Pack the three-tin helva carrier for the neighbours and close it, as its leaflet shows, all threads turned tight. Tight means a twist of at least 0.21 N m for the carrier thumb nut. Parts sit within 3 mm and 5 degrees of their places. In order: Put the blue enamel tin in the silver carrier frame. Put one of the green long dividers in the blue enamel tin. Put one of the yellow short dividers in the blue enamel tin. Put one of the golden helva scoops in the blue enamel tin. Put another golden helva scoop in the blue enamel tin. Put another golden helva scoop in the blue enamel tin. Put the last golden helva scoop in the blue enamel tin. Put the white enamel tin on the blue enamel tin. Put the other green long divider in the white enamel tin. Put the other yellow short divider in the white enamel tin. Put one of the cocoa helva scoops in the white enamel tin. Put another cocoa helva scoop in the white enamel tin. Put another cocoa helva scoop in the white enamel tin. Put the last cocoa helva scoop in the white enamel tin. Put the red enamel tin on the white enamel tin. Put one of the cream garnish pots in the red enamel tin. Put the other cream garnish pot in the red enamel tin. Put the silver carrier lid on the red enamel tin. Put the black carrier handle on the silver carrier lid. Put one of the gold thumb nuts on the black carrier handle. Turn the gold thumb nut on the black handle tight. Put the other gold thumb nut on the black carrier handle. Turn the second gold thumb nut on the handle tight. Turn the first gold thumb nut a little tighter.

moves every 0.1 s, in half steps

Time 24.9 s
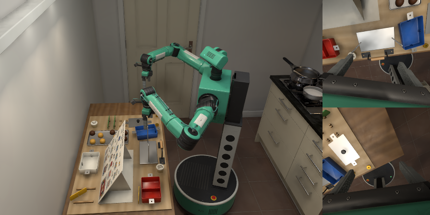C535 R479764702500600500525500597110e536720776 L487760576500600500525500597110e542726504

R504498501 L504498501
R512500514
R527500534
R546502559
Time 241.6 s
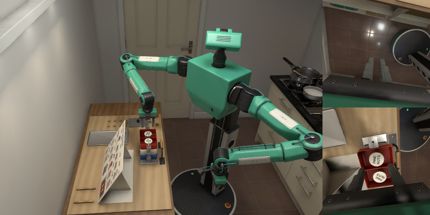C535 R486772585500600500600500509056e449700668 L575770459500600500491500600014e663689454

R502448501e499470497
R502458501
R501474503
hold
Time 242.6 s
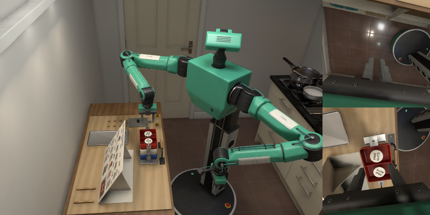C535 R486765585500600500600500508056e450695670 L574770460500600500492500600014e662689453

B498496460
R498500506 B497494447
B497493437
B497493431
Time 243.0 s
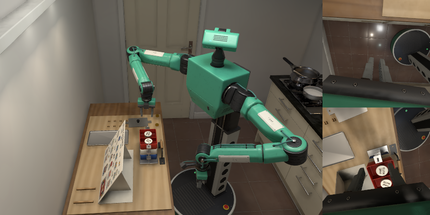C535 R483765605500600500600500493056e460695694 L552770467500600500507500600014e639689448

B497493431
B496493435
B497494444
B498496456
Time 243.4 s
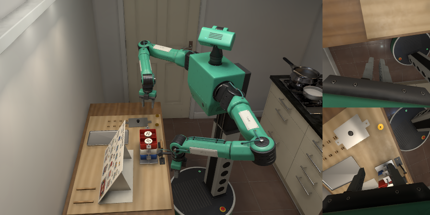C535 R485765630500600500597500475056e479695722 L526770482500600500526500597014e607689446

B499498472
hold
hold
hold
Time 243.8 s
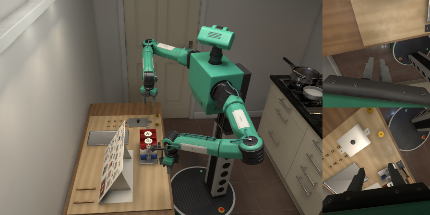C535 R486765636500600500595500470056e485695728 L520770486500600500530500595014e599689447

hold
hold
R500502506500500500483
R488516517500498500500
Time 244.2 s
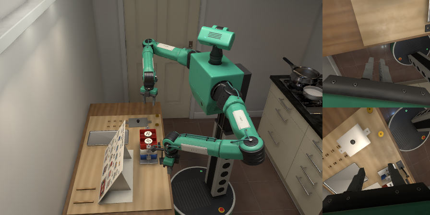C535 R486765636500600500595500470051e485695728 L520770486500600500530500595014e599689447

R474534529500492500500
R458554547500482500500
R443570559500472500500
R436580570500462500500
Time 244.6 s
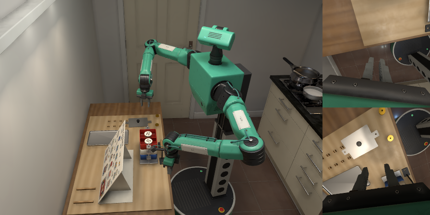C535 R477776645500600500598500482039e490699734 L520770486500600500530500595014e599689447

R436584570500458500500
R445578560499464502500e516512516
R456570547499474502500
R471556531499484502500
